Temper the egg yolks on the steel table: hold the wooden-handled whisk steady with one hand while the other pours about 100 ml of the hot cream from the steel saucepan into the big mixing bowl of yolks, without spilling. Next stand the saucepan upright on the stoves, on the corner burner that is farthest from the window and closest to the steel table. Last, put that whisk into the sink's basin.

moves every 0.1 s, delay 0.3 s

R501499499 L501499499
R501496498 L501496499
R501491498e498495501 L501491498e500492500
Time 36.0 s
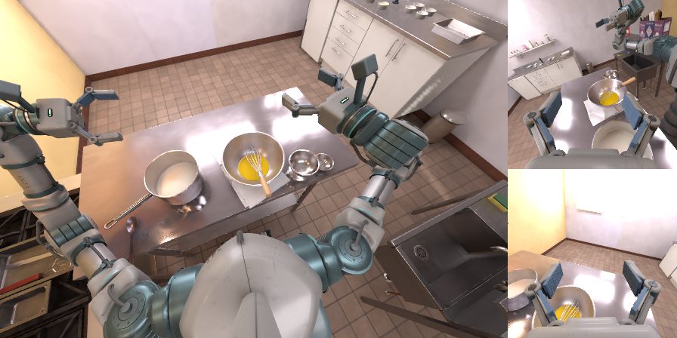C561 R530557338442507581579482558096e614607321 L423571327594518529522533408096e372627267 E485561

R500484498e498488501 L500484498e500484499
R500478498e498483501 L500478498e501479499
R501474498e497479502 L501474498e501475501
R501473499e496479502 L501473498e501475502
R500478499e497482502 L501478499e501479501
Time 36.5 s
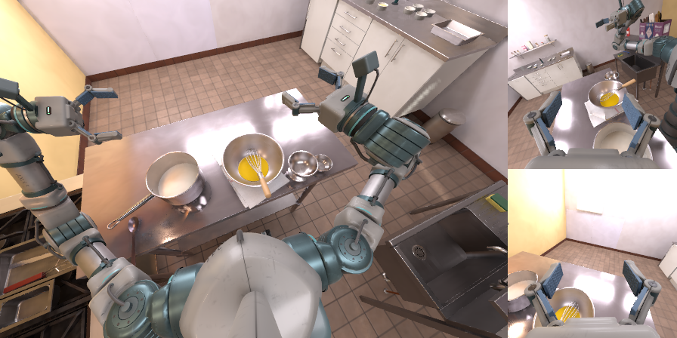C561 R529557339442507581579482558096e613606322 L422570328594518529522533408096e372626267 E485561

R500481499e499483500 L501480499e501481500
R500478499e500482500 L500478499e501479500
R501476498e499480501 L500477499e501478500
R501476498e499480501 L501477498e500477500
R501478498e499481500 L501478498e500479500
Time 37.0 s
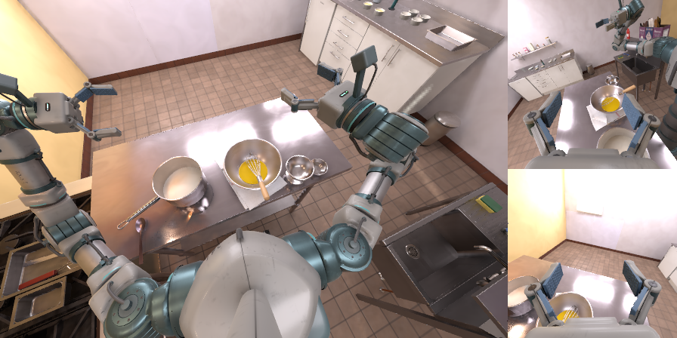C561 R529556340442507581579482558096e611606324 L422569330594518529522533408096e372625269 E485561

R500481499e499484500 L501480499e501481501
R500480499e499484501 L500480499e501481501
R501480499e500483500 L500480499e501481500
R501484498e502486498 L501484499e500484498
R501491498 L501491498e500491498
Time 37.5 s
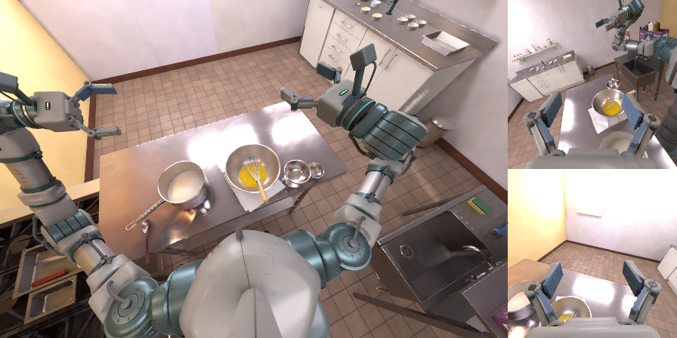C561 R529556341442507581579482558096e611606325 L422569330594518529522533408096e371625269 E485561

L501497498
hold
R500499499
hold
hold
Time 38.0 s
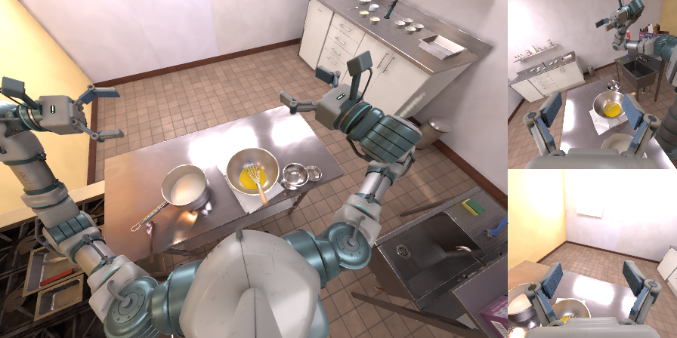C561 R529558341442507581579482558096e612608324 L422571330594518529522533408096e371626268 E485561

B499496497
B496484488
B492469477
B489457468
B487448461
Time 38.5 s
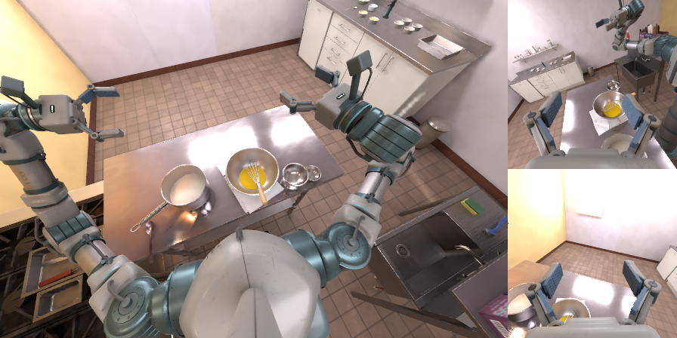C561 R529557341442507581579482558096e615608324 L423572330594517529522533408096e375626269 E485561

B485444458
B485445459
B487453464
B490465471
B493479481
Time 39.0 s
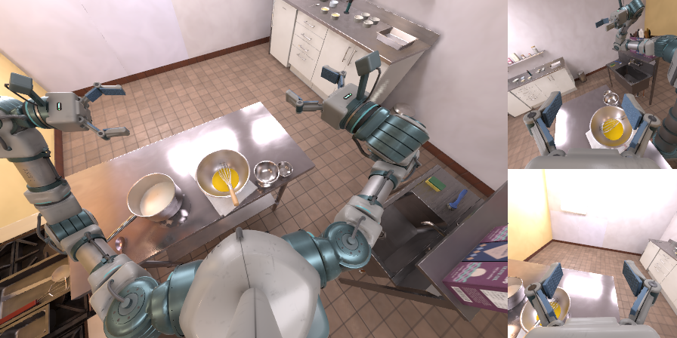C561 R532558342442507581580483558096e616610321 L425571331594519528521533408096e373626269 E485561

hold
hold
hold
hold
hold
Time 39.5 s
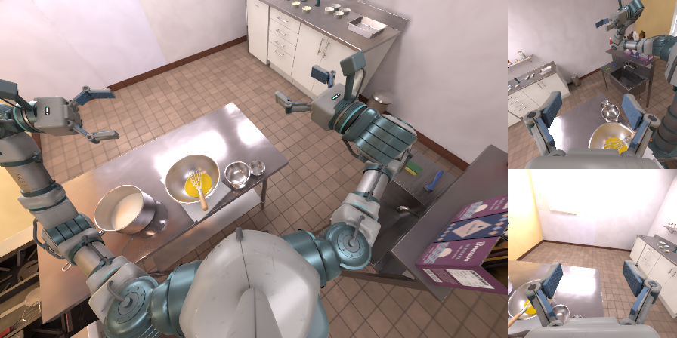C561 R524558340442507581579483558096e601605325 L417571329594518529522533408096e363627265 E485561

hold
hold
hold
hold
hold
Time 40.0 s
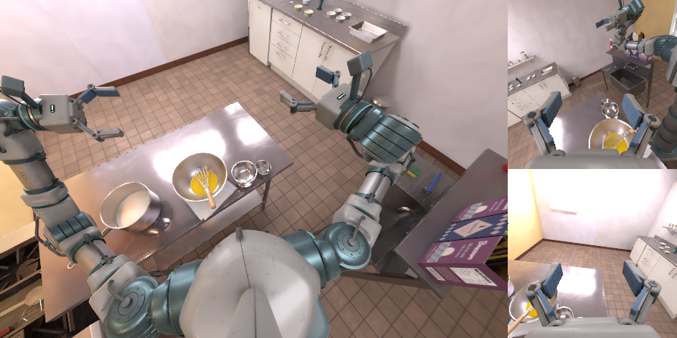C561 R530557341442507581579482558096e614608324 L423571331594518529522533408096e373626269 E485561

R493500498498500500500 L492503494499499500500 B500500500
R490503498495501499500 L488507490498497501497
R487506498491501499500 L484512485496495503500
R485509499488501499496 L481517482495494504496
R482513500485502499500e484485510 L476522478493492505500
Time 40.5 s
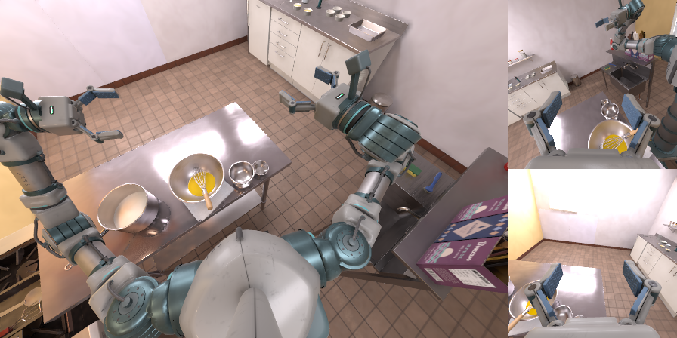C561 R528559341442510581580484558096e610607325 L420573329593519530523532408093e369627265 E485561

R479516500483502499497e486482507 L473525476492490505497
R478519498483502499500e486484507 L472526474491490505500
R479521496483502499497e485485506 L472527473491491506496
R478523495482502500500e487488506 L472527474492491506500
R478526495482502500497e486489505 L473527476491491506497
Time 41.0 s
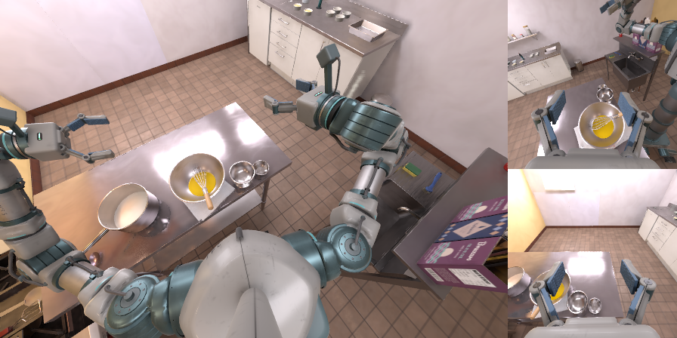C561 R518567342445534577581499558090e602599330 L407586318585531542536522409086e363629243 E485561

R477528493483502499500e483493508 L474528476491491506500
R476531490483501499496e480496509 L475529475491491506497
R475535488482501499500e478502511 L475529476491491506500
R474537486482502499497e475506513 L474529476492491506497
R474539484484502499500 L473529476492491506500
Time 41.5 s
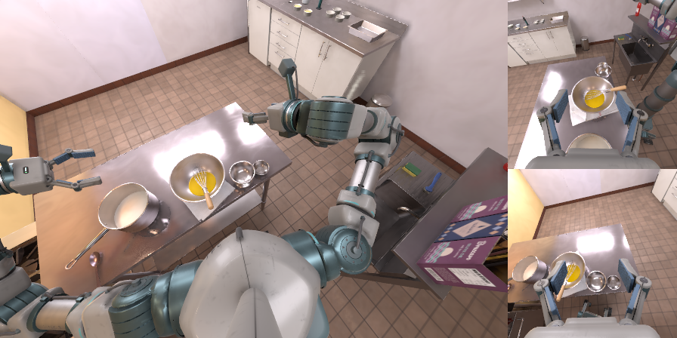C561 R504583339449558563584517552079e593593334 L392602305573547550551512415076e362631220 E485561

R475540481486501500496 L473530476491490506497e508519487
R477540479487501500500 L474530476491490505500e507510479
R478539478487501500497 L475530475491491505497e507503471
R479539478489501500500 L474530476492491506500e507498468
R480540477490500500496 L474531477492491506497e508497469
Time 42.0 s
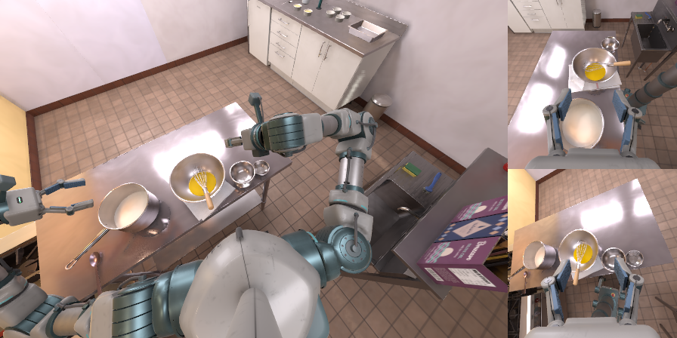C561 R489605330452575545586529542072e579598340 L376619292558561554565505424070e367642212 E485561

R480539477491500500500 L475531477492491505500e509498471
R481539477492501500497 L475531477492491505497e509497473
R482540476493501499500 L474531477491491505500e509495474
R482539475493500500497 L475531477492491505500e509499480
R482539474493500500500 L476531477492491506500e509499481
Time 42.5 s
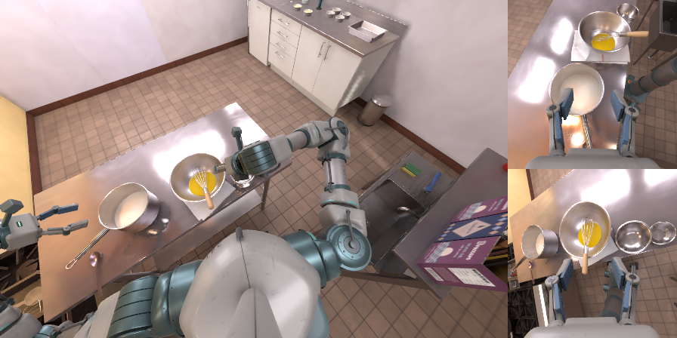C561 R477628319453583531587536535062e565610344 L362636279543574552577501436060e372642195 E485561

R483538475494500500497 L477530478492491506495e508497482
R485533478495500500500 L479526481493492504500e507498487
R488528481495500500500 L484521484495494503500e505500492
R492520487496501500500 L489515488496496503500e504502495
R496513492 L493509492497497503500
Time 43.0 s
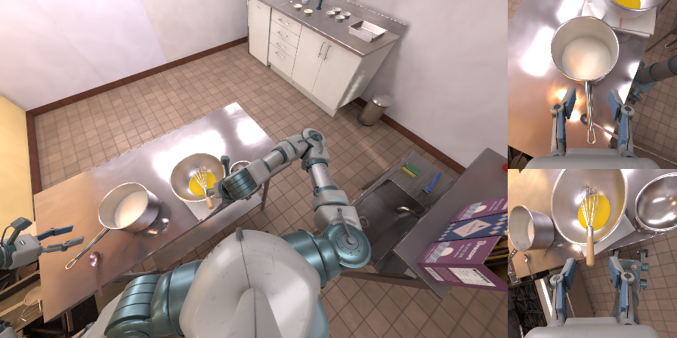C561 R467650306455587522587538530056e552624343 L348654267528584547586499449055e378642185 E485561

R499505495499500501500
L502499499
L502498499
hold
hold
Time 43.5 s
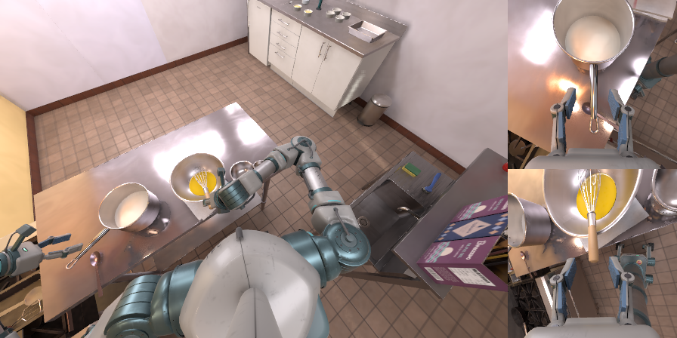C561 R464657302455587518588540527056e548629342 L344659264523587544588500453055e379643184 E485561

hold
L502497499
R502497499 L503496499
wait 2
R502499499
hold
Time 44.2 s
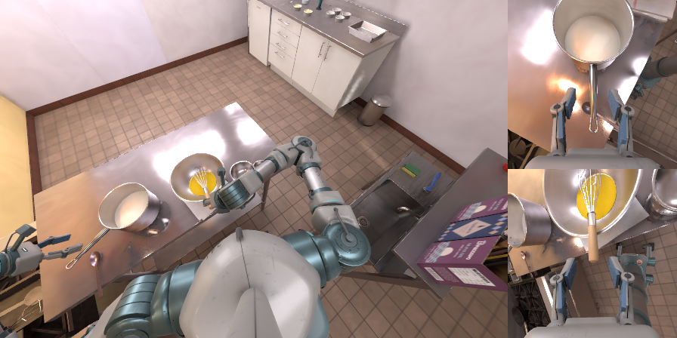C561 R464656302455587518588540527056e548629342 L345659264523587544588500453055e379643184 E485561

R501501499 L502501501
R499504500 L504508504498499501500
R497508501 L507517507497499502497
R495513502 L510526511495499502500
R494516503500499500500 L511531514494498503495
R493517503 L510533515495498503500
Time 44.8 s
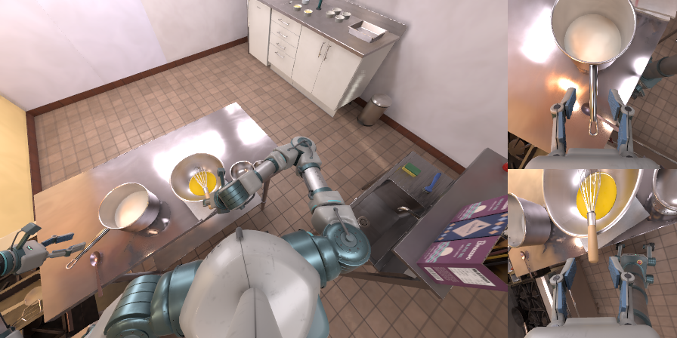C561 R463659302455587518588540527056e548630342 L346663266522588542589500454055e379643184 E485561

R493517503 L510531513496499503500
R494515502 L508527510497499502500
R495512502 L506523508
R495510501 L505519506
R496509501 L504517505
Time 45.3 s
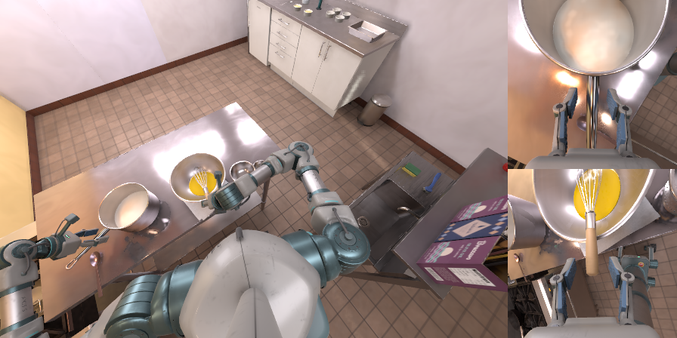C561 R459669304455587518587540528056e548636340 L350681273517592534590500456050e378643185 E485561

R497507501500500500500 L503514503
R498505500 L503509502
hold
hold
R502498500500500500460 L502498499499500500460
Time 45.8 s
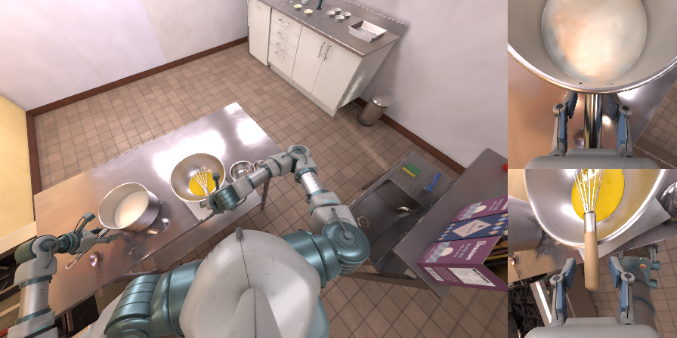C561 R456674305455587518588539528056e547639339 L352690276517592534590500456050e378644186 E485561

R502498500500500500460 L502498499499500500460
R502499500500500500460 L501498499500500501460
R501499499500500500460 L501498499500500501460
R501499499500500500469 L502498499500500500500
hold
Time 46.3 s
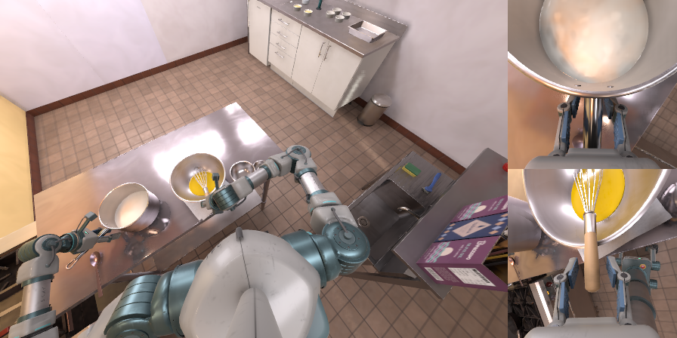C561 R456674305455588518588539528031e547639339 L352691276517593534590500456023e378644186 E485561

R502498499 L501498499
hold
hold
hold
hold
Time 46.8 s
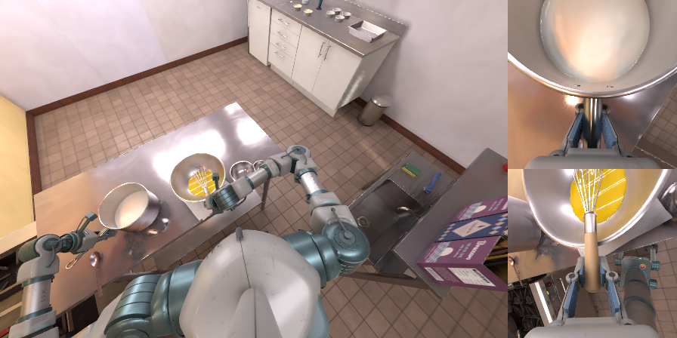C561 R456674305455588518588539528021e547639339 L352691276517593533590500456000e378644186 E485561

L501496500502500499500
L501493500503500499500
L501488500504500498500
L502482500505500498500
L502475499
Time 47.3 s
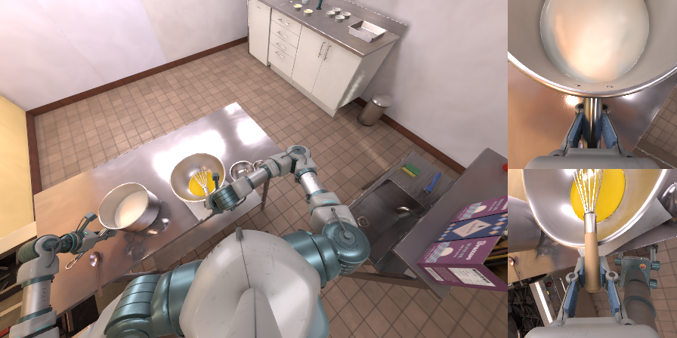C561 R456674305455588518588539528021e547639339 L352690276517592535590500456000e379644186 E485561

L503466500506500498500
L504462501507501497500
L504456502506503498500e495493503
Re497497501 L504457507504507499500
L505461511503510500500
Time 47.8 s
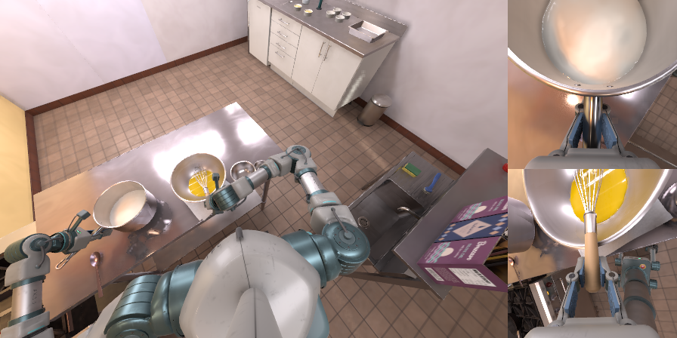C561 R457674305455588518588539528021e548639339 L353680276518592534589500455000e378642186 E485561

L506466513501512501500
L506468514501512502500
L506470514502512501500
L506469513502512501500
L508468513501512500500
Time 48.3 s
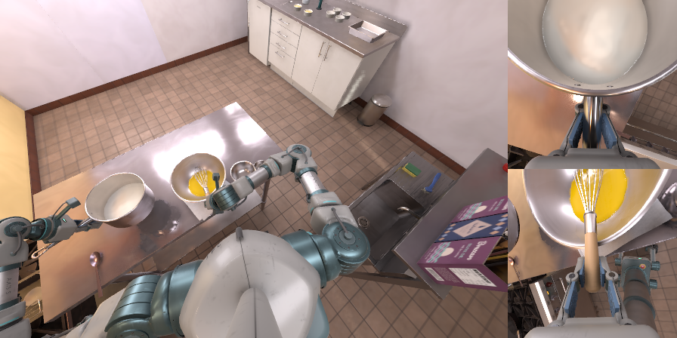C561 R457674305455588518588539528021e548638339 L354663282518595524579501439000e370630195 E485561

L509469514499511501500
L512468515499511502500
L515468515498510503500
L519468516498508504500
L521468516497507505500
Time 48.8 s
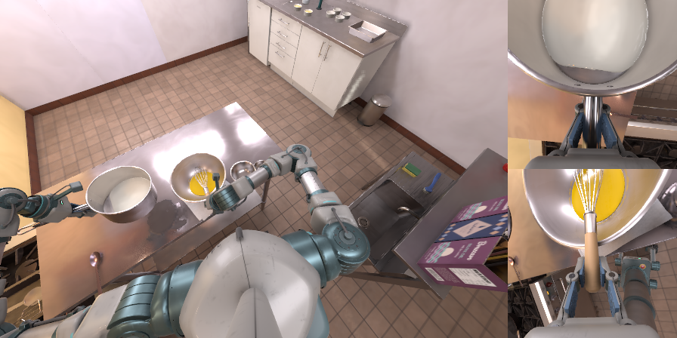C561 R457674305455588518588539528021e548638339 L357650290513599511562501422000e364614207 E485561

L524468516497506505500
L526470515496505505500
L527472515496503506500
L528473514496501506500
L527476512497501505500e507478525
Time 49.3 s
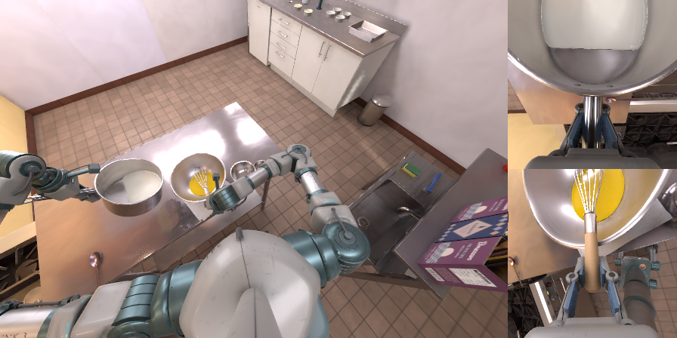C561 R457674305455588518588539528021e548638339 L367637300495600497551500414000e363594222 E485561

L524478510498501505500e507483523
L520482508498500503500e508484518
L517484507499500502500e509483514
L513486505500500500500e508485508
L510488502501500499500e506488504
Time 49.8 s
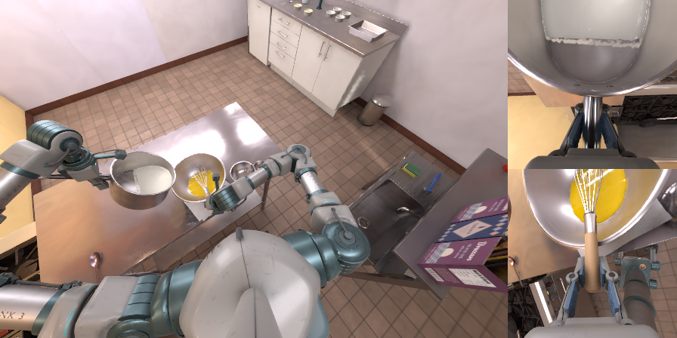C561 R456674304455588518588539528021e547638338 L378628306476596486550500414000e368579238 E485561

L507490500e502496500
L504492499502500497500e499501498
Le498503497
hold
hold
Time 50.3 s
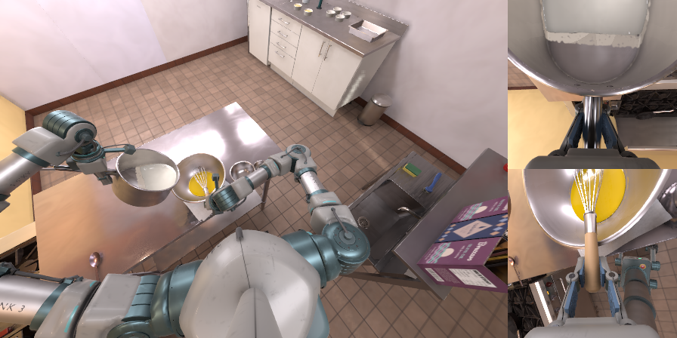C561 R456674304455587518588539528021e547638338 L381625308472595484550500414000e371573241 E485561

hold
hold
hold
hold
hold
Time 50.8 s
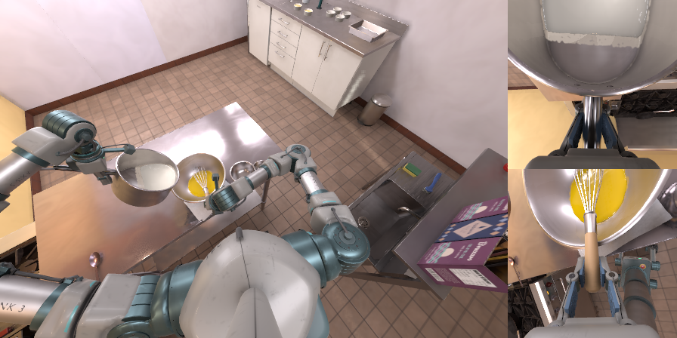C561 R456674304455588518588539528021e547638338 L381625308472595484550500414000e371573241 E485561

hold
hold
hold
hold
hold
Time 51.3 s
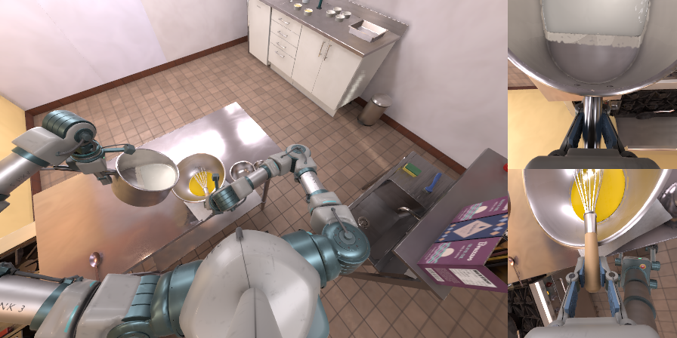C561 R456674304455588518588539528021e547638338 L381625308472595484550500414000e371573241 E485561

hold
hold
hold
hold
L506493500501500498500e501497500
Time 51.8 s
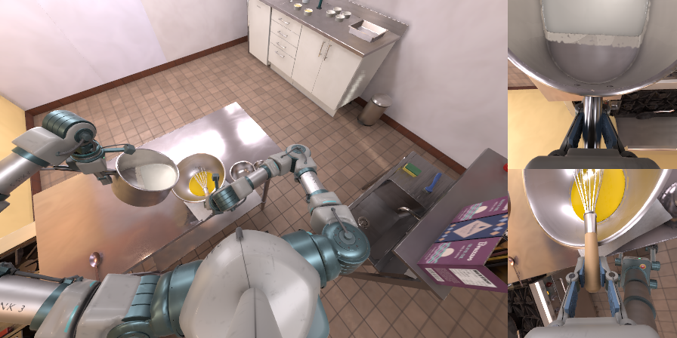C561 R456674304455588518588539528021e547638338 L381625308472595484550500414000e371573241 E485561

L508492501501500499500e504493503
L509491501500500500500e506490504
L509491501e506491504
L509491501501500498500e505493505
L509491501501500499500
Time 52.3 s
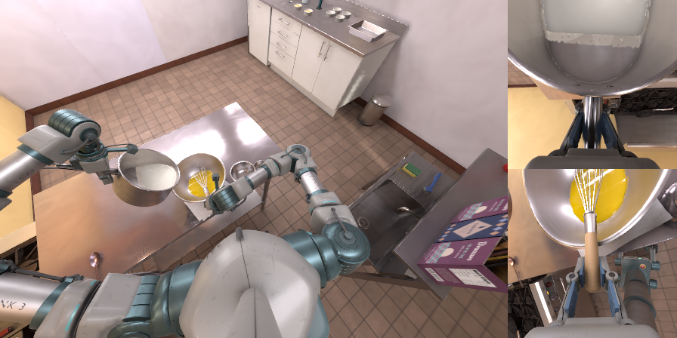C561 R456674304455588518588539528021e547638338 L382625309469593482550500414000e373570243 E485561

L509491501500500501500
L509491501500500501500
L509491502500501500500
L509491502500500500500
L509491501500500501500
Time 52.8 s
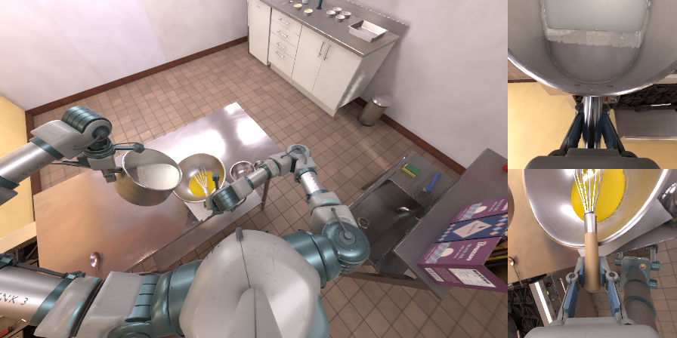C561 R456674304455588518588539528021e547638338 L385624310464591479550500414000e377566247 E485561

L509492501500500501500
L509492501500500500500
L509491502499500501500
L509491502499500501500
L509492501500500501500
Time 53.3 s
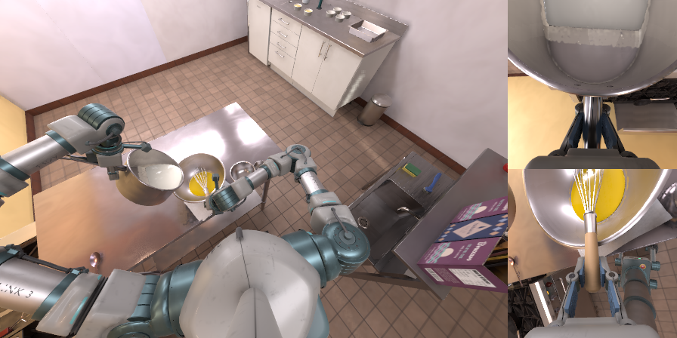C561 R456674304455588518588539528021e547638338 L388623312458587476550500413000e380562252 E485561

L508492501500500500500
L507492500500500500500
hold
hold
hold
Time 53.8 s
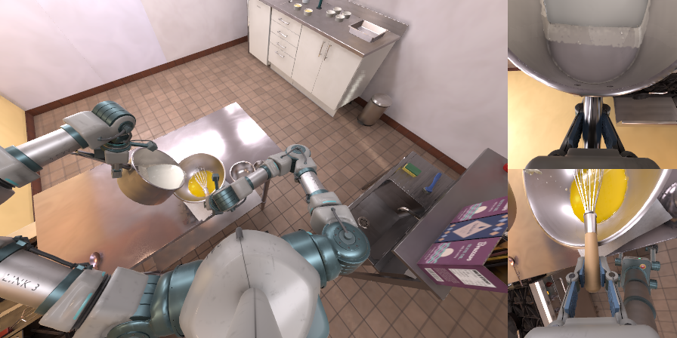C561 R456674304455588518588539528021e547638338 L390621313453584472550500414000e384560256 E485561

hold
hold
hold
hold
hold
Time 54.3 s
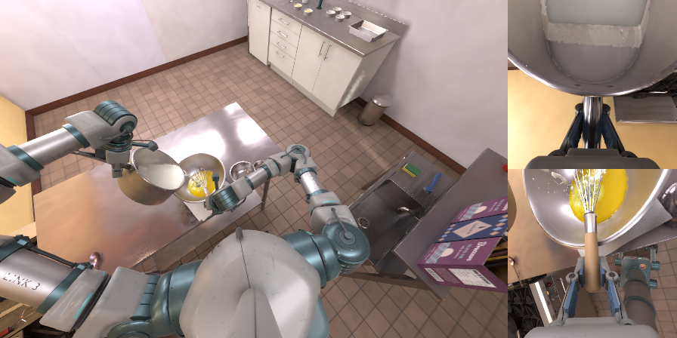C561 R456674304455588518588539528021e547638338 L390621313453584472550500414000e384560256 E485561

hold
hold
hold
hold
hold
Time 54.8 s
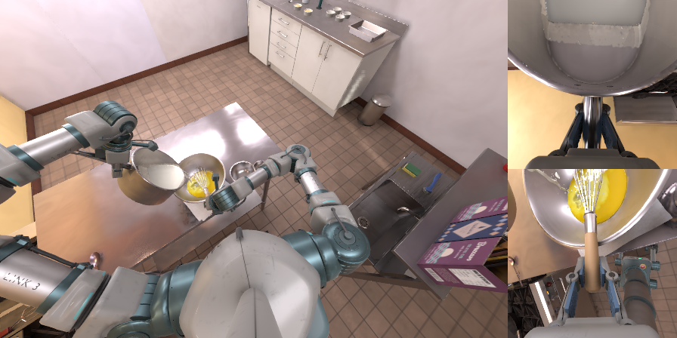C561 R456674304455588518588539528021e547638338 L390621313453584472550500414000e384560256 E485561

hold
hold
hold
hold
hold
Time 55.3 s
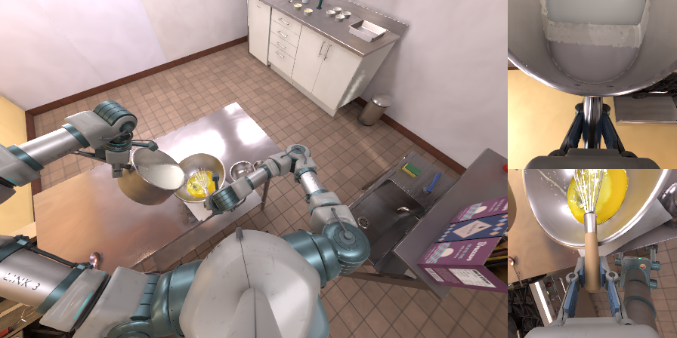C561 R456674304455588518588539528021e547638338 L390621313453584472550500414000e384560256 E485561

hold
L502494499501500499500
hold
L502494498
L503493498501500498500
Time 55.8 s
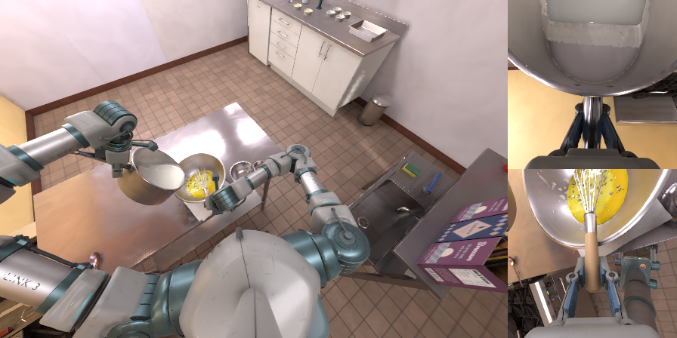C561 R456674304455588518588539528021e547638338 L390621313452583472550500413000e384560256 E485561

hold
hold
hold
hold
hold
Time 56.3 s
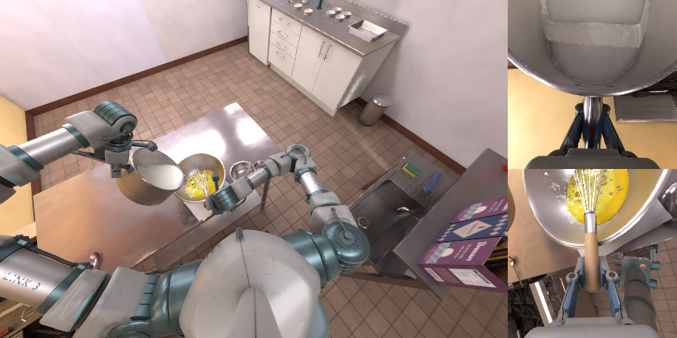C561 R456674304455588518588539528021e547638338 L389621313452583472550500414000e384560256 E485561

hold
hold
hold
hold
hold
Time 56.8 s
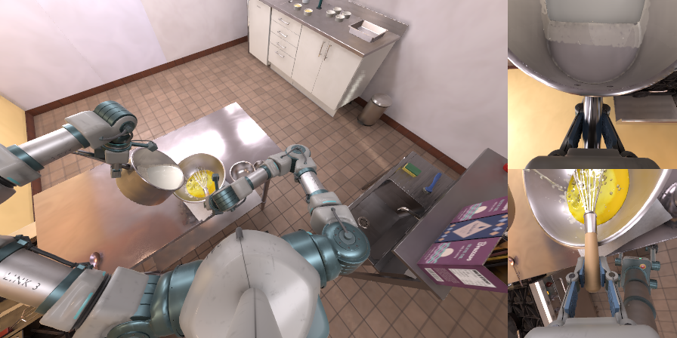C561 R456674304455588518588539528021e547638338 L389621313452583472550500414000e384560256 E485561

hold
hold
hold
hold
hold
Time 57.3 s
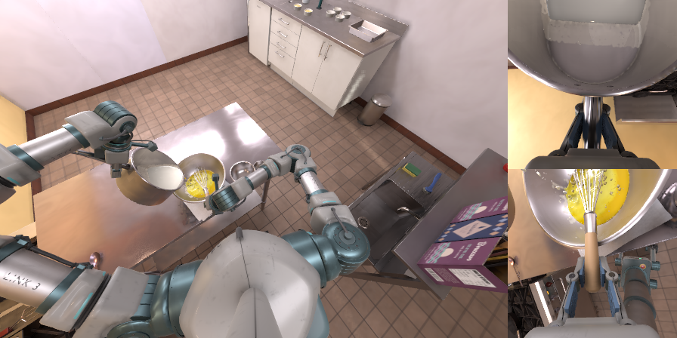C561 R456674304455588518588539528021e547638338 L389621313452583472550500414000e384560256 E485561

hold
hold
hold
L502495498502500497500
L500496497503501495500
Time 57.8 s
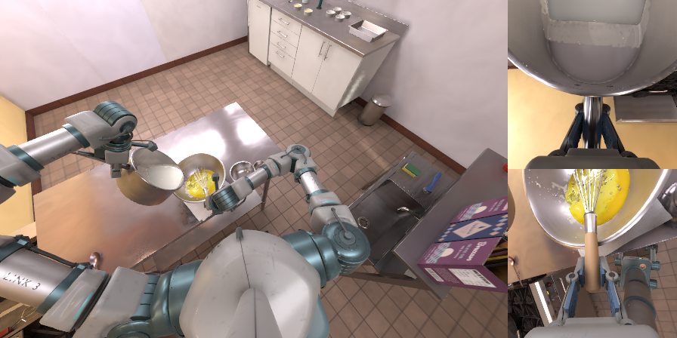C561 R456674304455588518588539528021e547638338 L389621313452583472550500414000e384560256 E485561

L497497495504500493500
L495498494506500491500
L493498493506500490500
L493498493506500489500
L494498494506500490500
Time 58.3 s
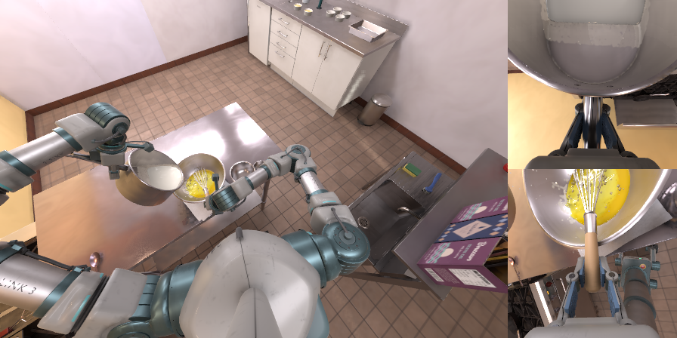C561 R456674304455588518588539528021e546638338 L387623311458587476550500413000e380562251 E485561

L496497494506500491500
L498496495505500493500
L500495497504500494500
hold
L503494499
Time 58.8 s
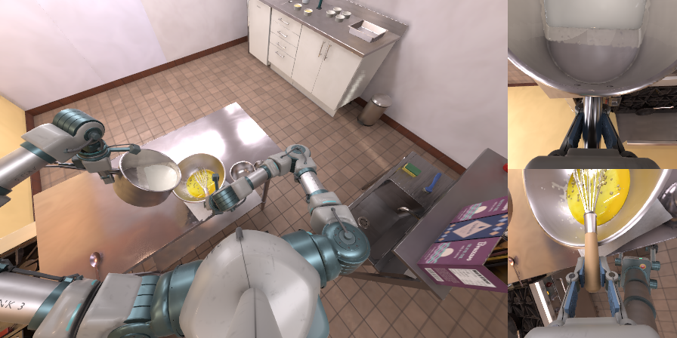C561 R456674304455588518588539528021e547638338 L383625309470594483549500413000e374568242 E485561

hold
hold
L504493499
hold
hold
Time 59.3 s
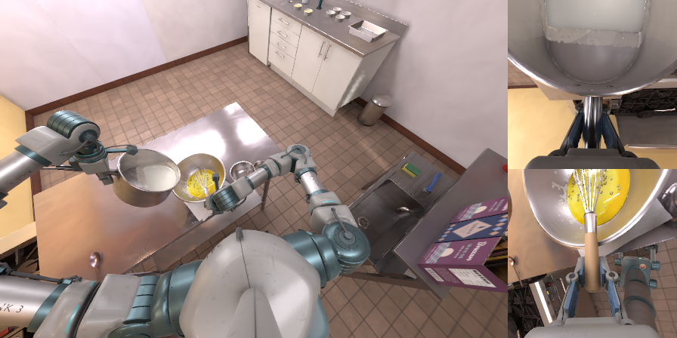C561 R456674304455588518588539528021e547638338 L382625308471594484549501413000e373569241 E485561

hold
hold
hold
hold
hold
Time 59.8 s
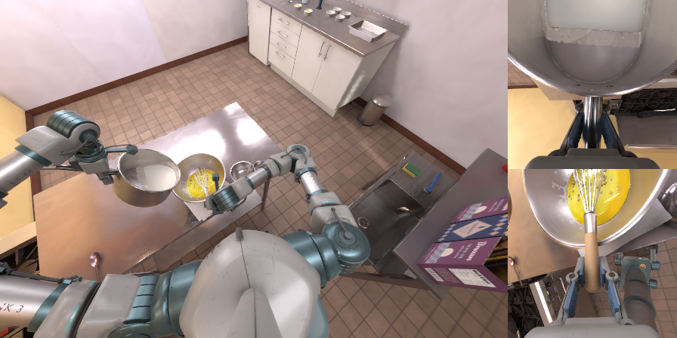C561 R456674304455588518588539528021e547638338 L382625308471594484549501413000e373569241 E485561

R502494499 L500496497503500495500
R502489499 L497498494504500493500
R502484498 L492501491505499491500e488520486
R502481497 L488503490506499489500
R502477499 L485507487507499488500
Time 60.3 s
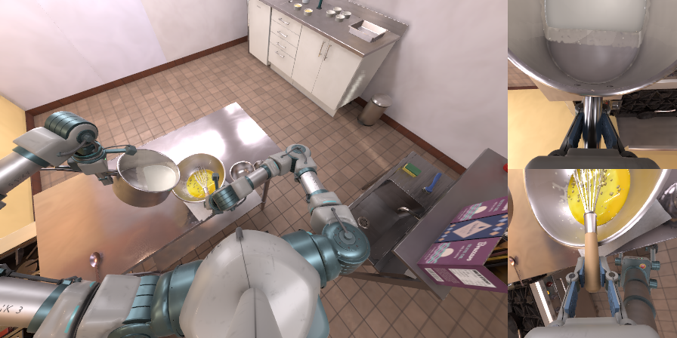C561 R456672304455588518588539528021e546637338 L380626307473595485549501413000e371571239 E485561

R503475501501500500500 L483509485508498487500
R507474506502500499500 L483511484509497486500
R510474512503499498500 L485511483510495485500
R516478521503498496500 L488512483510494486500
R521483529504498494500 L490512483510493486500
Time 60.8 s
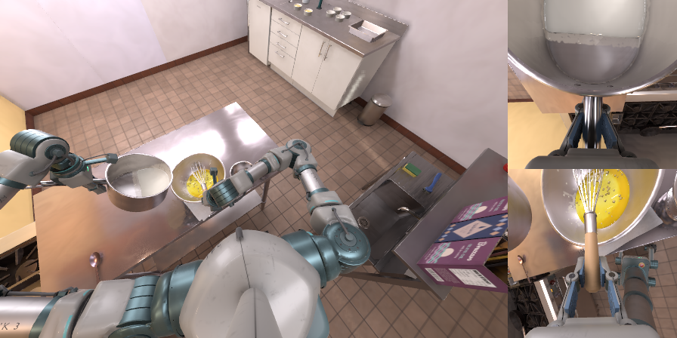C561 R457660306456588518588538528021e546630340 L371634301490599495552501415000e364586225 E485561

R524486535504498493500 L493511483510492487500
R525488537505498493500 L496511484510491488500
R526489537505498493500 L499511484510490488500
R525489537505498493500 L501510484510490488500
R524489536505498493500 L503509485510489489500
